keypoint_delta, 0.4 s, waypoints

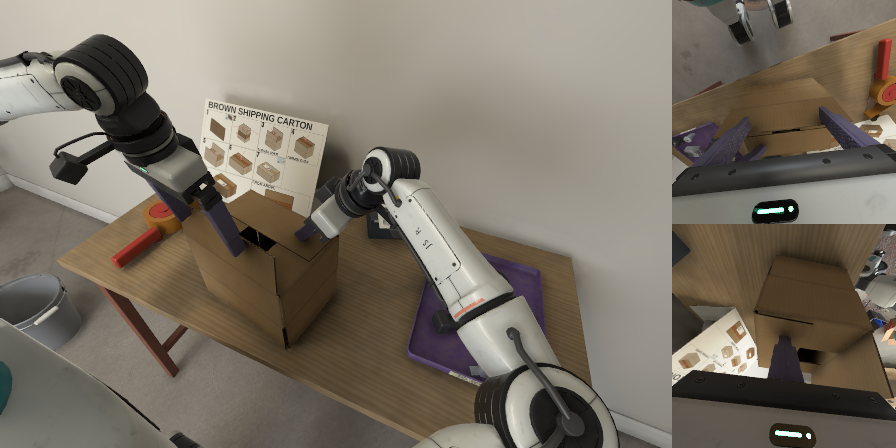R -53 432 447, -51 79 34, -54 1 -84, 0. L -203 363 382, 12 98 17, -82 0 57, 128. Base. Camera 642, 2 67 74, 100 -3 0

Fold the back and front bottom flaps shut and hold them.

R500508502502501496502501496 L532523547497503495497501495 B500500500
